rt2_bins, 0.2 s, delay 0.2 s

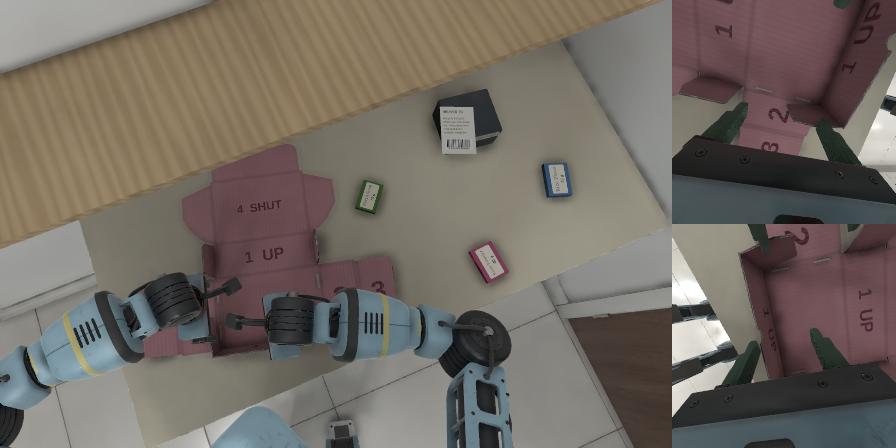R 415 -23 106, 2 26 -97, 100 -1 2, 70. L 473 103 92, -2 0 -100, -100 1 2, 96. Base. Camera 365 -133 1069, 24 -5 -97, -18 -98 1

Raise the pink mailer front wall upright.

0 128 128 112 129 126 128 185 128 128 128 128 128 128 32 128 128 128
